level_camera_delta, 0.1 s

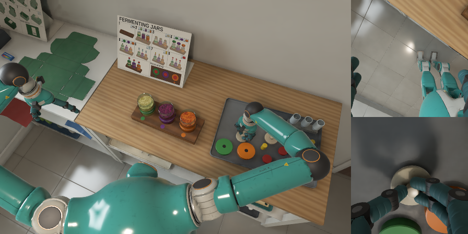R 256 1055 438, 0 100 0, 68 0 -73, 5, tips 0 -11 144, 12 9 144, -12 13 145. L -504 747 416, 0 100 0, 99 0 12, 126, tips 0 75 145, 12 -74 147, -12 -74 147. Base. Camera 1088, -6 89 46, 100 7 0

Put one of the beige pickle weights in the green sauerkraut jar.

R499497500500500500495t500521488i500486494m500481491 L500500500 B500500500
